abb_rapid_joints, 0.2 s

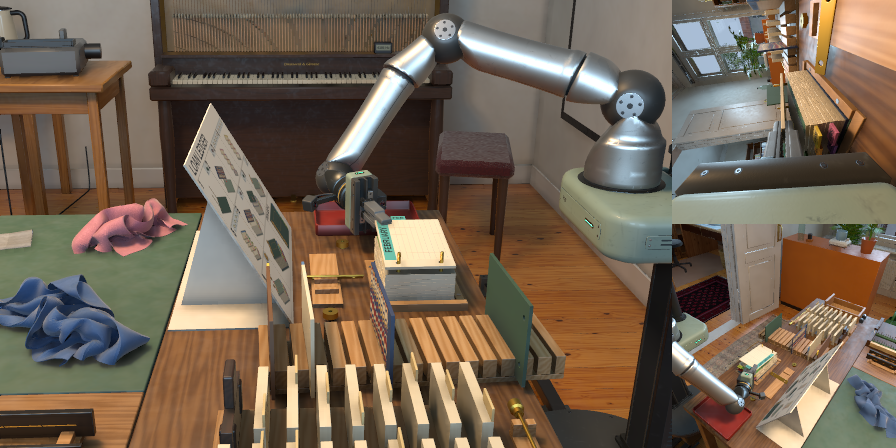R joints 27 70 31 86 42 81 131, 529 144 86, -35 93 -10, 0 -10 -99, 4. Torso joints 525. Base. Camera 689 1434 575, -5 -93 -35, -100 6 1
MoveAbsJ [27.4,70.3,31.2,85.7,41.5,81.0,131.3], vmax, fine, tool0;
g_MoveTo 4.1;
Set_torso [525.1];
Set_base [0.0,0.0,0.0];

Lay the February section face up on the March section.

MoveAbsJ [27.3,70.0,30.9,86.2,41.4,80.3,131.2], vmax, fine, tool0;
g_MoveTo 0.3;
Set_base [0.0,0.1,0.0];
